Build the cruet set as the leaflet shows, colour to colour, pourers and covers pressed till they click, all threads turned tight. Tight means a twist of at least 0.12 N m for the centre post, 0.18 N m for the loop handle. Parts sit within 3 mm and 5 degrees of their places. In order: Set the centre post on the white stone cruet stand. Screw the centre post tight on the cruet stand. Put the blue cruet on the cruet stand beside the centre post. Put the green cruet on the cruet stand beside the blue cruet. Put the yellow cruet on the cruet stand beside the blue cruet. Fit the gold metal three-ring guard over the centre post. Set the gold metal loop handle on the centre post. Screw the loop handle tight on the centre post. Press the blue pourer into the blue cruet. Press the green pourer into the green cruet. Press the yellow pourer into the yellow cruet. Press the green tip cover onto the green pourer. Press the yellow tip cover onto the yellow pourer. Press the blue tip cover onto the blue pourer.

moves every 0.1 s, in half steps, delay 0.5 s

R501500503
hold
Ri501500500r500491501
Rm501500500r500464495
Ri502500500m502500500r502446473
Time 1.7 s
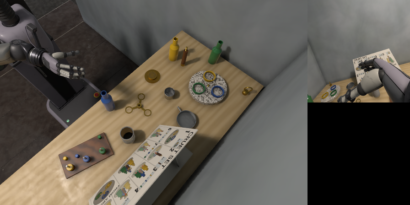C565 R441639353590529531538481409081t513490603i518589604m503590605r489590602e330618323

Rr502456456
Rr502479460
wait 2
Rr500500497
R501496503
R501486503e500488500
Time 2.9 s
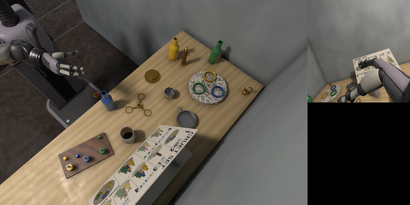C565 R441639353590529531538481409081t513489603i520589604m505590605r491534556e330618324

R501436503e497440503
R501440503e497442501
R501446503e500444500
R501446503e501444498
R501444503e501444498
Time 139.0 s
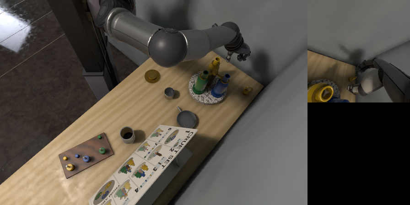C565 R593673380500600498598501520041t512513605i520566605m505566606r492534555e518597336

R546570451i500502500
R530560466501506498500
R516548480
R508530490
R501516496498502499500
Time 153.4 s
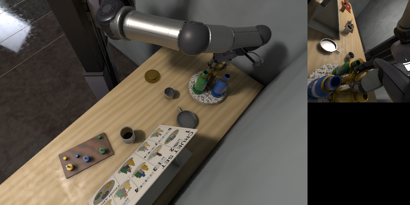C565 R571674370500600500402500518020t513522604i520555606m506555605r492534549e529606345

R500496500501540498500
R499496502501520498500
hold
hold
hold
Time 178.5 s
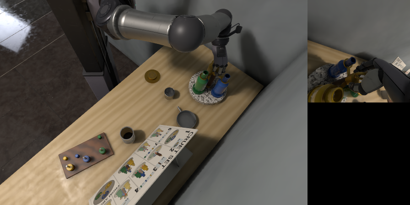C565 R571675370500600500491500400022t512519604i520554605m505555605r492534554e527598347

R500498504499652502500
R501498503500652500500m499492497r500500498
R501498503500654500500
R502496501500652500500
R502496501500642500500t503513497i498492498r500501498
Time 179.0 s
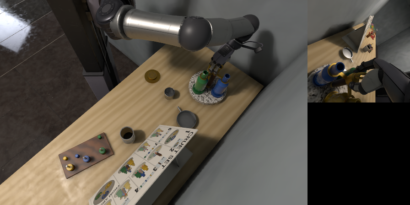C565 R570675370500600500410500457021t512520604i521553605m506555605r492534551e531605349

R502496501500628500500
R502498501502600501500
R502498501502572501500
Ri498491497r500501499
R500498500500520500500
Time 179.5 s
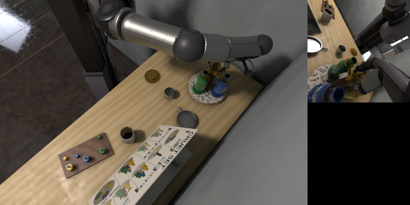C565 R570675370500600499417500555021t512521604i521554606m505555605r492534549e524607338

hold
hold
hold
hold
R500498500501490498500t501506499i499495499m500496499
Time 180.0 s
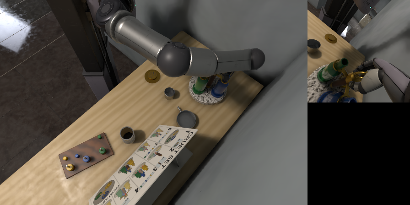C565 R570675370499600500459500591021t513521604i521554606m505555605r492536547e517607331

R500498500501474498500t501500500i500499500m500499500
R500498500501444498500t500498500i500502500m500501500
R500498500498416499500t500497500i500503500m500503500
R499500502498388499500t499496500i500503500m500504500
R499498502500368500500t499496500i500507500m500506500r500499502
R499498504499356502500t500498500i499506499m500505499r500498505
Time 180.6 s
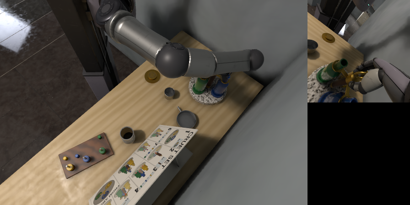C565 R570675370499600500459500591022t513521604i521555606m505555606r492536547e517607331

R499498504499350502500t500499500i499504499r500498506
R499498504499350502500r500499505
R497496503499350502500r500500504
R497496503500350500500
R497496501500348500500i500499500r500500502
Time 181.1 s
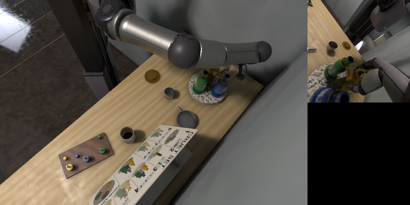C565 R571675370500600500412500547032t513516605i521561606m505561606r492536548e528607343

R499498502500348500500m501500500
R499498502499348502500
R499498504499350502500
R499496504500352500500t500505500i500497500m500496500
R497498503500360500500i500496500e449482442
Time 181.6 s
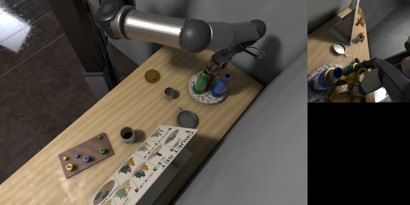C565 R571675370500600500415500448035t513515605i520563605m505563605r492534555e531603350

R496498505500374500500t500505500i500496500m500496500
R496498505500402500500t500502500i500496500m500496500
R499498504498434499500t500499500i500496500m500496500
R499498504498474499500i500496500m500496500
R499498502500508500500i500501500m500495500
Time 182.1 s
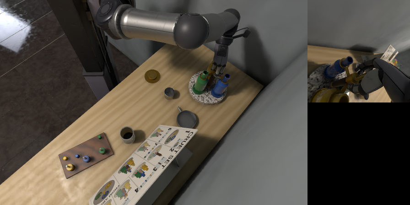C565 R571675370500600500501500400031t513517605i520561605m506561605r492534555e524596343

R499498504500548500500t500504500i500499500m500499500
R499498504500582500500t500510498i499497499m500497499r500500498
R499498504500612500500t500511498i499495499
R501498503498632499500t501506499i500498500m500498499r500500497
R499498502498644499500t502506498i500497499m499497498
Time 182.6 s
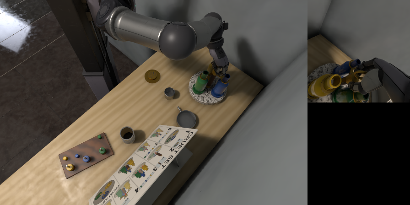C565 R571675370500600499552500415025t513519605i520556605m505556605r492534555e519595337

R499498502498648499500t503508498m499496498r500500498
R499498504500650500500t504510498i499496499r500500498
R499496502500652500500t504511498r500500498
R499496502500652500500t504512497i499495499m500495498r500500498
R499496502499652502500i499494498r500500498
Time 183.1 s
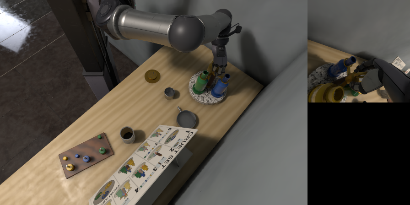C565 R571675370500600500490500400022t511521604i520556605m506556605r492534553e527598347

R499496502499652502500t503513497i499492498m500493498r500501498
R500496500500652500500r500501498
R498496499500652500500
R498496499500650500500
R498496499500642500500r500501499e440504422
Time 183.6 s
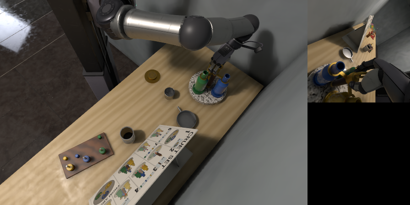C565 R571675370500600500410500457021t512522604i520556605m505555605r492534550e531605350

R499496502500626500500
R499496502502598501500
R499496502502568501500t504509498i499495499m500495498
R499496502500530500500t502503500i500498500m500498500
R499496502501494498500t502499500i500501500m500501500
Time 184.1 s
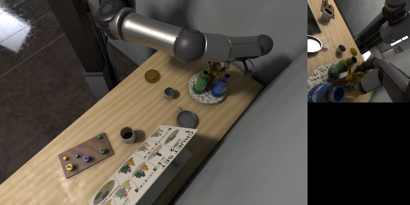C565 R571675370500600499417500556020t512522604i520555605m505555605r492535548e524607339

R497496501501454498500t502498500i500502500m500502500
R497498501501420498500t502497500i499503500m500503500
R497498501500388500500t501496500i499504500m500504500
R499498504500368500500t501496500i500505500m500505500r500499504
R499498504499356502500
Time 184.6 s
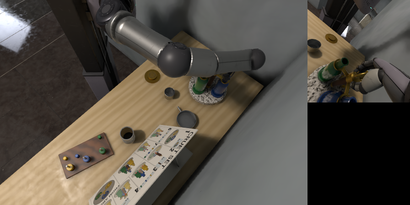C565 R571675370499600500457500590021t509522604i520556606m505556606r492536547e518607332

R499498504499352502500t501498500r500499504
R499498502499350502500r500500503
R497498501499348502500r500500504
R497498501500348500500r500500503
R497496501500348500500r500499503
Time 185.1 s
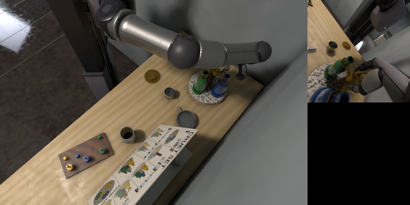C565 R571675370501600500412500547032t512517604i520561606m505561606r492535549e528607343

R499496504500350500500
R499496504499350502500
R499498504500350500500
R499498504500350500500t500504500i500495500m500495500
R497498503500360500500t500505500i500494500m500494500e450482440
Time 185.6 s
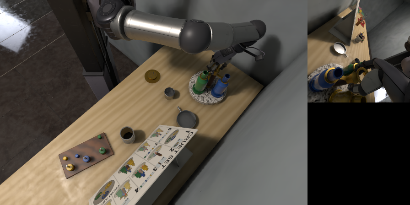C565 R571675370500600500415500448034t512516604i520563606m505563606r492535554e531603350

R497498503498374499500i500494500
R497498503498404499500t500504500i500494500m500494500
R499496504498434499500t500499500i500494500m500494500
R499498504500472500500i500494500m500494500
R499498504500508500500t500504499i499497499m500499499
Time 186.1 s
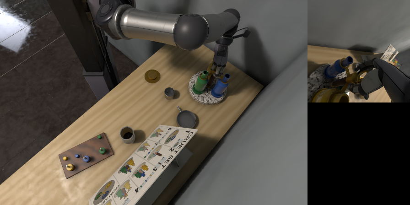C565 R571675370500600501502501400031t512517604i520561606m505560606r492534556e524596343

R499498504500548500500t501510498i499496498m500497497r500500498
R499498504500582500500t501515497i499494498m500495497
R499498504500612500500i499493498m500493497r500500497
R499498504498632499500t503513497i499492498m500492497
R497496503498634499500t505513497i498494498r500500498
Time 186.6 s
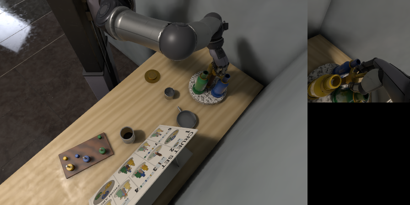C565 R571675370500600500552500415023t513518605i521554606m505554606r492534556e519596337

R496496505498624499500t507513497r500500498
R496496505500596500500t509513497r500500498
R493496506500568500500
R491496507500540500500m499489496r500500498
hold
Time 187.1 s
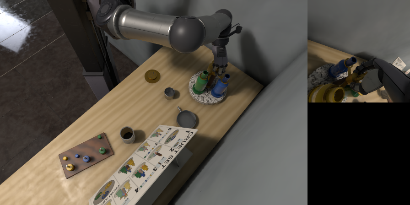C565 R571675370500600500491500400020t508521604i521552605m506555605r492534552e527598347

R496496505
Rt503512497r500501498
hold
hold
Rt501506499i500497500m499495499
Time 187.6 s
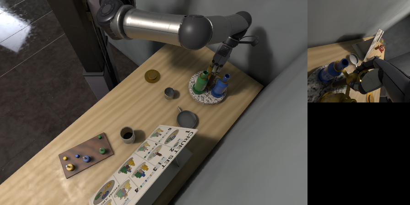C565 R571675370500600500440500420020t513522604i520553605m506555605r492534550e530601350

Rt501500500i500499500m500499500r500499501
Rt500498500i500501500m500501500
Rt500497500i499503500m500503500
Rt500496499i499503499m500504499
Rt500493500i500509499m500508499r500500502
Rt500495500i500510499r500500504
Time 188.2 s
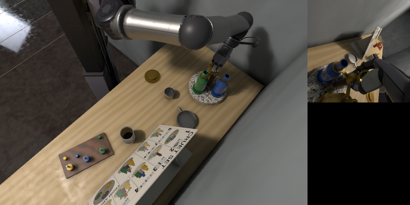C565 R571675370500600499438499422021t513521604i521553606m505556606r492535548e531601350

Ri500508500r500500505
Ri500503500m500501500r500500504
Rr500500503
Ri500499500r500500502
hold
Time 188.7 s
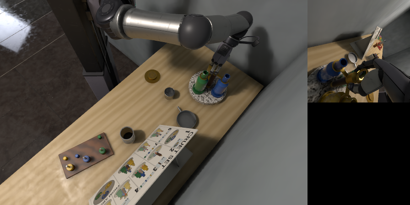C565 R571675370500600500438500421036t513514604i520562605m506563605r492534550e530601350

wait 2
R499496502t500498500i500502500m500502500
R499490502
R499486502t500496500i500504500m500504500
R497484503
R497484503t500496500i500504500m500505500
R497484503
R499484502t500496500i500504500m500504500
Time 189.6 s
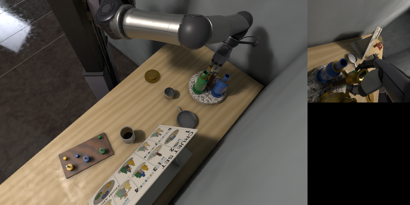C565 R571675370500600500438500421040t513513604i520566605m506565605r492534555e530601350

R499486502
R499482502
R499478502e494482504
R499478504e495480507
hold
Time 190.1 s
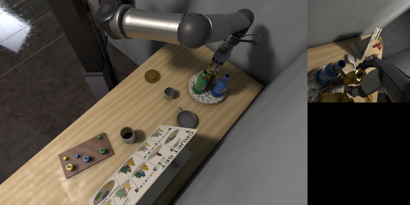C565 R571672370500600500438500421050t512508604i520570605m506571605r492534555e530600349

R497492503
hold
hold
R497498501499490497500
R497500501496480494500
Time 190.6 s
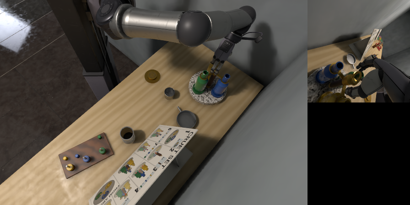C565 R571669370500600500438500421054t512506604i520573605m506573605r492534555e529597350

R495500502493468489500
R493502502490462486500t500501500i500499500m500499500
R491502501491458484500
R491502501492456482500
R492504499494454483500
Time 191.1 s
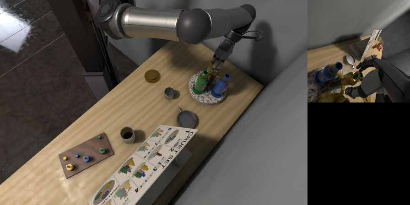C565 R571668370501600499442500419054t512506604i520573605m506573605r492534555e528596350

R492502499494454481500
R492502499494454481500
R492502499497454480500t500501500i500499500m500499500
R492504499499456480500
R493504497499456480500t500502500
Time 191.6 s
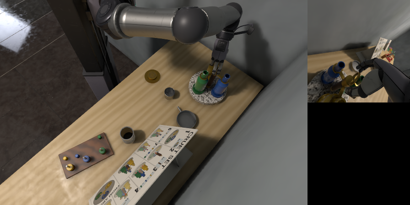C565 R570669369513599495467500406053t512507604i520572605m506572605r492534555e525593347

R494504498501456481500t500501500
R493504497501454481500i500499500m500499500
R494504498503454480500
R493504497503454480500
R493504497505454481500
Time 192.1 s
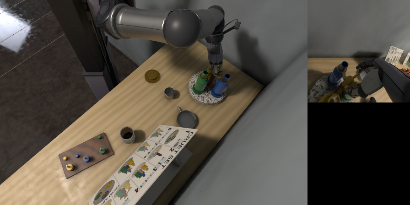C565 R569670369527596499498500400051t512507604i520571605m506571605r492534555e520591341

R493502497507454481500t500501500i500499500m500499500
R494504498509454482500
R494504498509456482500t500503500i500497500m500497500e424550435
R497510501508460484500t500508500i500496500m500497500
R500514504508464484500t500503500m500497500
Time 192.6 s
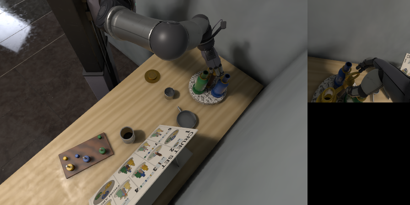C565 R569671368538592511529500404050t512508604i520571605m506570605r492534555e511593332

R505518508510468485500t500505500i500497500m500497500
R507520509512470485500t501512499i499493500m499493499r500500498
R507520509511472487500t500501500i500499500m500499500r500500501
R506518507509476488500t501510499i500495500m500495499r500500499
R504514506507484492500t499496500i501500500m500500501r500500501
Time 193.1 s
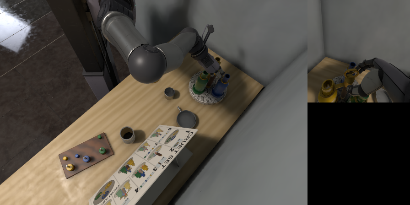C565 R568672368543586529555500417041t513513604i520567605m506567605r492534555e498601321

hold
R501502503
Rt500503501i500496501m500496500
Rt500504500i500496500m500494499
Rt500504500i499495500
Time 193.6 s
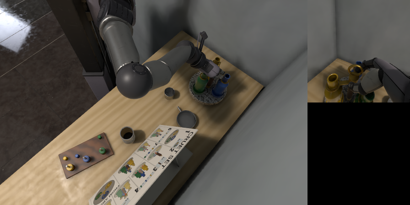C565 R570676369543580542570500428028t513521604i520561605m505562605r492534555e491610316

Rt500505500i500494500m500495500
Ri500499500m500495500
Rt500501500m500501500
Rt501509498i499494498m500496498r500500499
Rt502519494i498488497m500491496r500500498
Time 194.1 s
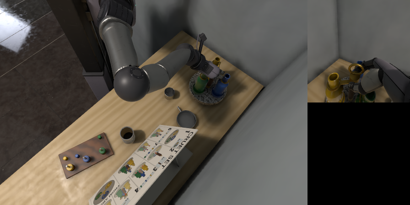C565 R570676369543579544571500429026t513520604i520559605m505558605r492534555e490611316

Rt503526489i498484495m499486494
Rt503525490r500500498
Rt503526490i498484495m499486495r500500498
Rr500500498
Rr500500498
R497498503500504500500r500500498
R497498503500508500500
R497498503498514499500r500500498
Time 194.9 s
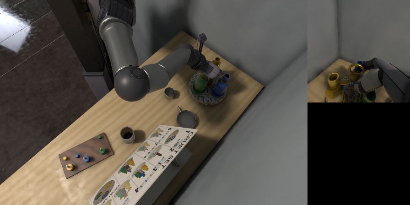C565 R570677370543579544571500429020t513524604i521556605m504556605r492534552e490611316

R497498503498520499500
R496498505500526500500
R496500505500528500500r500501498
R496500505500530500500
R498500506500530500500t503519493i497488496m501491496
R498498506500528500500t504518494r500501499
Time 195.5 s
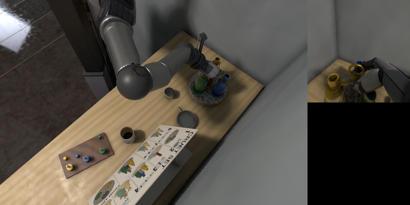C565 R570676370546579540566500425020t512523604i521556605m504556605r492534549e493609317

R499498504500524500500t505520493i497487496m500489496
R499498504498518499500t505518494i498488496m499490496r500501499
R499498504498512499500t506519494i498487496m499489496
Rt507522492i497485495m500487495
R499500502t507524491i497484495m500486494
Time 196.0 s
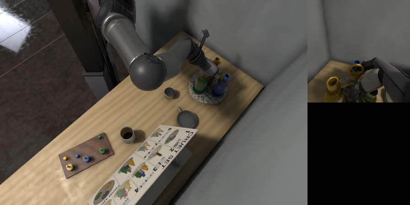C565 R570676370553579531550500414019t511524604i521556606m505556605r492535547e502605321

Ri497483494
Rt508524491
hold
hold
hold
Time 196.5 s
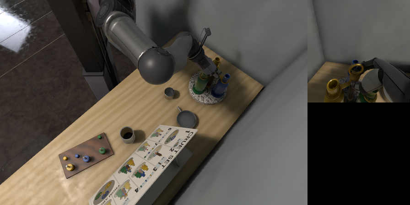C565 R569677370555579526543500410019t510525603i520556606m506556605r492536546e506603324

hold
R502500501
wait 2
Rt507519494i498487496m499489496
Rt502507499i499496499m500496499
Rt500499500i500501500m500501500
Rt500498500i500502500m500502500
R501500503500502500500t500497500i500503500m500504500
Rt500497500i500504500m500505500
Rt502494501i499506500m500505500r500499504
Ri499504500
Rr500499504
Ri500500499r500499505
Rt501499500r500499505
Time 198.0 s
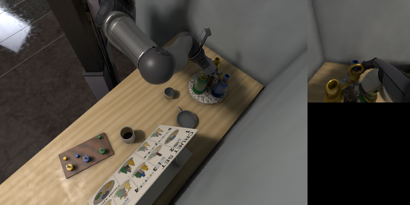C565 R570677370555579526543500410027t510521604i521560606m506560606r492536546e506603324

Rr500499505
hold
Rr500500503
hold
hold
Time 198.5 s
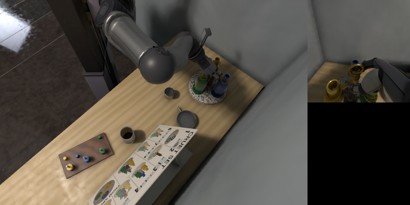C565 R570677370555579526542500409035t512516605i520563605m506563605r492534553e506603324

R492490499
R483478494
R475462488
R470452484r500500499e432518464
R475446476498504499500
R487444467499506502500
R504446456498508506500r500500499
R522450446498510506500m499501500
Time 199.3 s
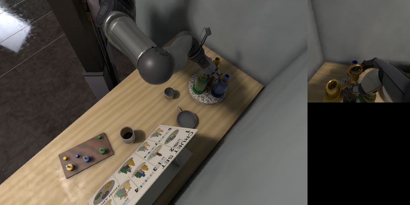C565 R568675369555579526542500409035t513515605i520563605m506563605r492534557e502603322

R535450436497512507500
R538448427497514507500t500499500i500501501e470528489
R520442424496514509500e460554483
R492438426496514509500i500501500m500501500e453580484
R453436433496516509500e442598484
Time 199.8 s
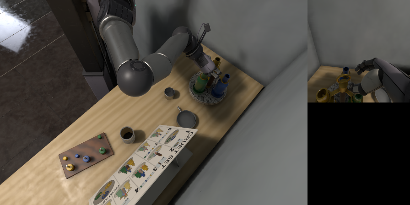C565 R565664362555580524539500408035t513515605i520563605m506563605r492534556e489608316

R424436441496518509500t500499500e440598494
R417438447496518511500e444582496
R427442451496516509500e458554503
R447452459e467536502
R467464468
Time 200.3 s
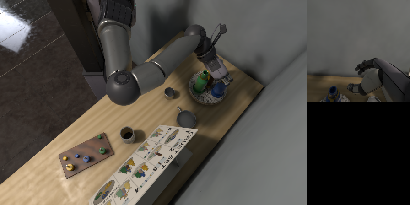C565 R569653348552584517531501405037t512515605i520564606m505564606r492534555e481620313

R484478481
R493488491497502501500
hold
hold
R501498503
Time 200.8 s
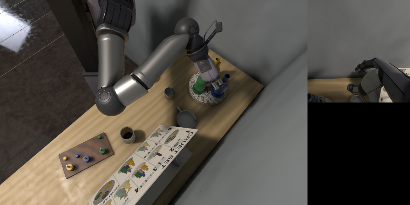C565 R555642337548587511521501402038t512514605i520564605m505565606r492534555e472632313

hold
hold
B499501494
B497502483
B495503470
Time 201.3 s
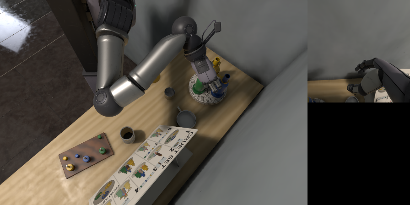C565 R554640335548587510520500402038t512514605i520564605m505565606r492534555e472632313

B493503458
B491504447
B489506439
B488507432
B488507426
B488507423
